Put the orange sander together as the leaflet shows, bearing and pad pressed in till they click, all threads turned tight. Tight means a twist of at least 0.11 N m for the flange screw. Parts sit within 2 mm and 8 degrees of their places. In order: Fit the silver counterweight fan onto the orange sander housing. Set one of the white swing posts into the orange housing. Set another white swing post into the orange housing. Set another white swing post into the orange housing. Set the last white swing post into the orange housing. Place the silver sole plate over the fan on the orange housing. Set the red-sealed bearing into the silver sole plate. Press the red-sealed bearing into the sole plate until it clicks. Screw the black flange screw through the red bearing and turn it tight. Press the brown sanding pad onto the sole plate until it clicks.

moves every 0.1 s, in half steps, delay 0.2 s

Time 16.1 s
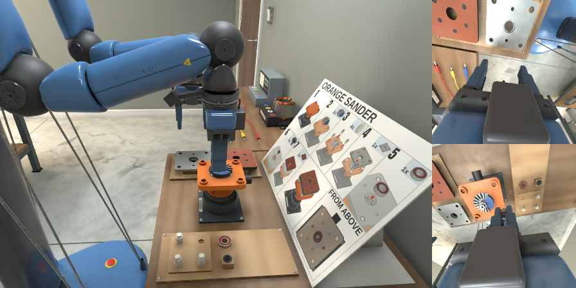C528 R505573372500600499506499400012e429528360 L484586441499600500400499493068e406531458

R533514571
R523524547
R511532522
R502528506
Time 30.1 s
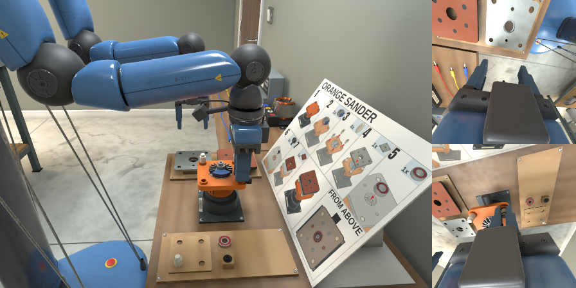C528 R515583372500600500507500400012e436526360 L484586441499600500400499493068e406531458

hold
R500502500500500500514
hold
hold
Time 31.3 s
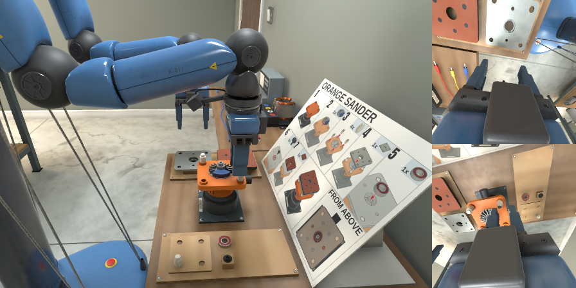C528 R511575366500600500507500400026e432527358 L484586441499600500400499493068e406531458

R436528426
R440544429
R444558436
R448564441
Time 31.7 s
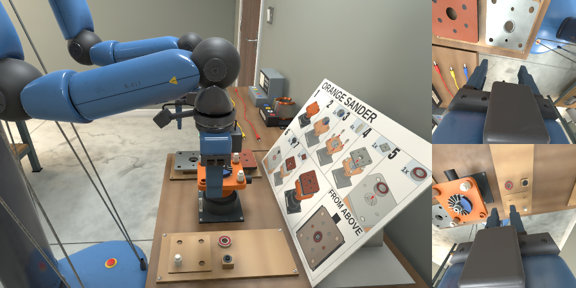C528 R499579352500600500507500400026e421531355 L484586441499600500400499493068e406531458

R451564442
R457558451
R470548467
R484534483
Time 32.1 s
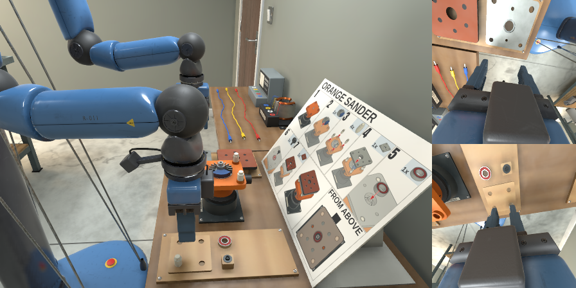C528 R487595338500600500507500400026e408532354 L484586441499600500400499493068e406531458

R495518493
R499504498
hold
hold
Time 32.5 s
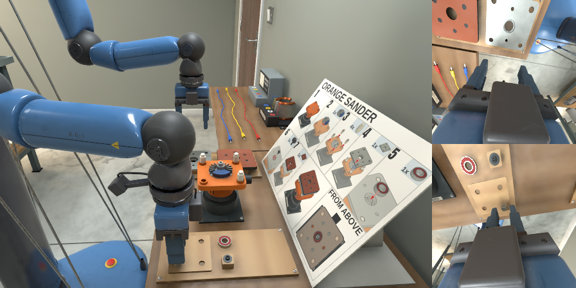C528 R485599336500600500507500400026e407532354 L484586441499600500400499493068e406531458

R500512500
R500526500
R500530500
R500526500
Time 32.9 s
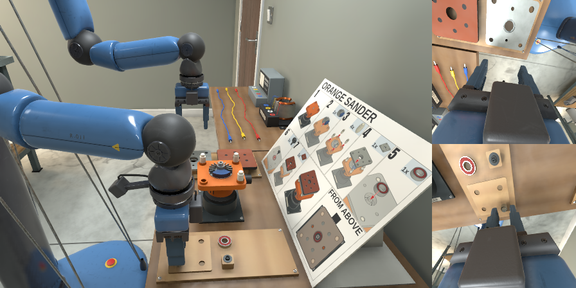C528 R485601336500600500507500400026e407532354 L484586441499600500400499493068e406531458

R500514500
R500504500
hold
hold
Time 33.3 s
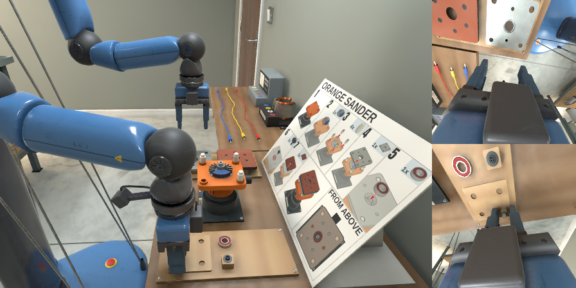C528 R485606336500600500507500400026e408532354 L484586441499600500400499493068e406531458

R498498501500500500474
hold
R500500500
hold
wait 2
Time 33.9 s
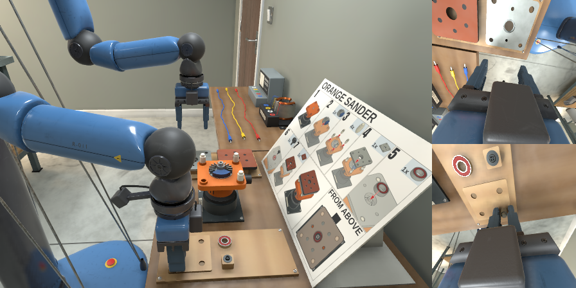C528 R485606336500600500507500400013e408532354 L484586441499600500400499493068e406531458

R500496500
R501474502500496500500
R502450506500490500500
R507432523500476500500
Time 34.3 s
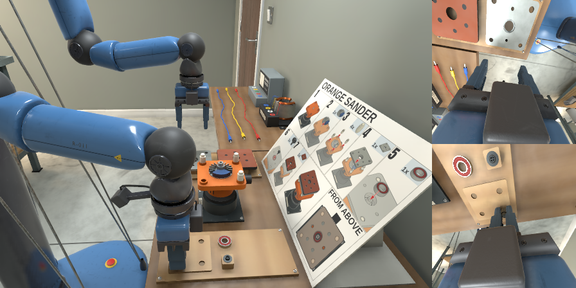C528 R485605336500600500507500400012e408532354 L484586441499600500400499493068e406531458

R513424542500462500500
R517424558500454500500
R520428567500452500500
R524436577503452501500
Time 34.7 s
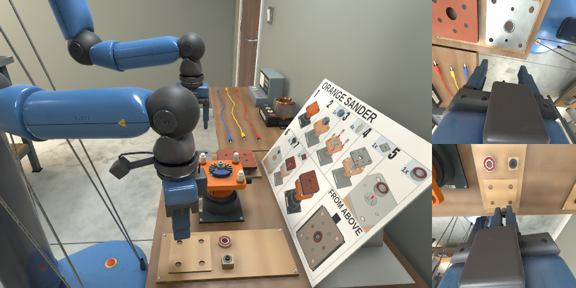C528 R487590342500600500528499404012e407532354 L484586441499600500400499493068e406531458

R524448583503452501500
R525470585500454500500
R524492581500458500500
R519510557502470499500
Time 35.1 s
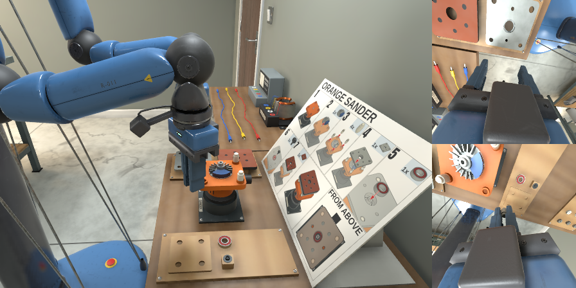C528 R492577360500600500561500421012e412532355 L484586441499600500400499493068e406531458

R510522530502484499500
R503522512500492500500
R501518502500498500500
R499516498
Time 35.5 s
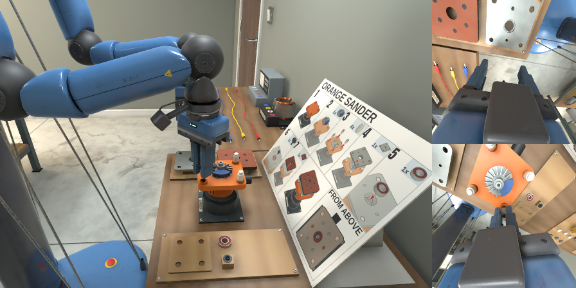C528 R495580370500600500575500434012e417531357 L484586441499600500400499493068e406531458

R499514498
R500510500
hold
hold
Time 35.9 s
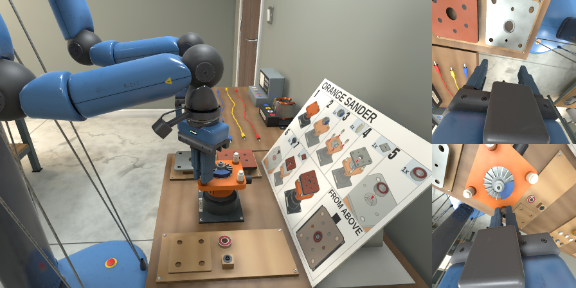C528 R495583370500600500575500434012e416531357 L484586441499600500400499493068e406531458

R500500500
hold
hold
hold
hold
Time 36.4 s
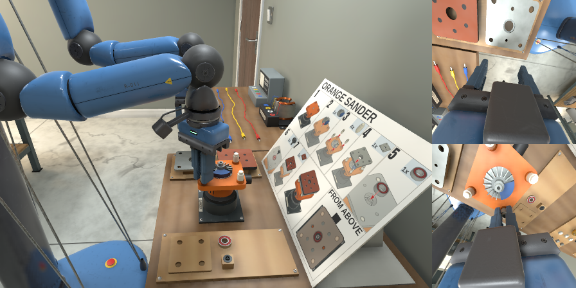C528 R495583370500600500575500434012e416531357 L484586441499600500400499493068e406531458

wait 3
R500500500500500500540
R500500500500500500540
R500500500500500500540
R500500500500500500540
R500500500500500500540
R500498500500500500539
hold
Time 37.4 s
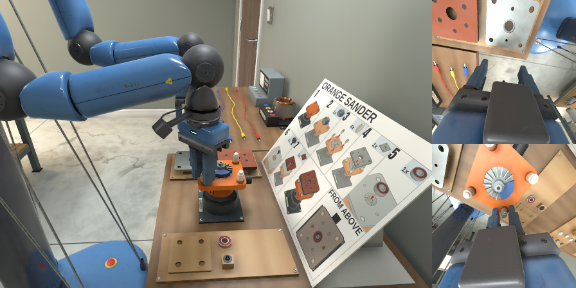C528 R495583370500600500575500434029e416531357 L484586441499600500400499493068e406531458

hold
hold
hold
R500496500 L500506500
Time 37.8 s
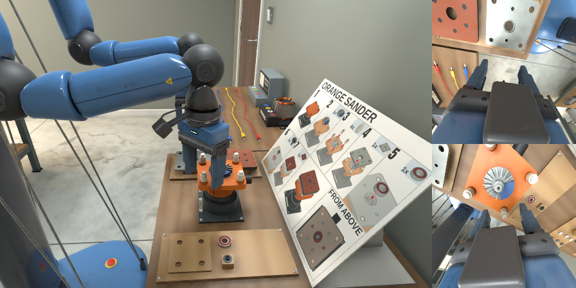C528 R495583370500600500575500434068e417531357 L484586441499600500400499493068e406531458

R498476501500498500500 L500528500
R497460508500494500500 L500550500499500498500
R493462531500484500500 L499556503
R487472555500474500500 L499548503
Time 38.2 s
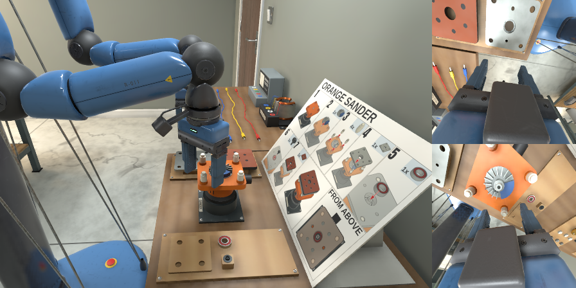C528 R495581370500600500576500435068e417531357 L484588441499600500400499493068e406531458

R482486578500464500500 L500528500
R478496595500456500500
R474502601501454502500
R476508596503456501500
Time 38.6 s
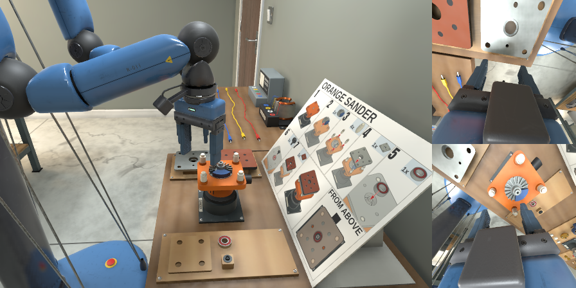C528 R492574381500600500586500450068e417531359 L484598441500600500400500493068e406531458

R481526576502460499500
R487550555500464500500
R492576529500462500500
R497590510503462501500
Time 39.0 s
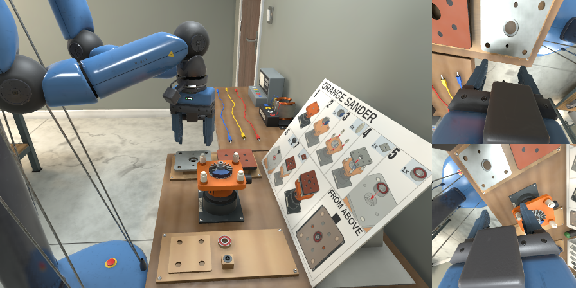C528 R487579403500600500599500484068e418531364 L484598441500600500400500493068e406531458

R500580500503474501500
R500556500502490499500
R500528500
hold
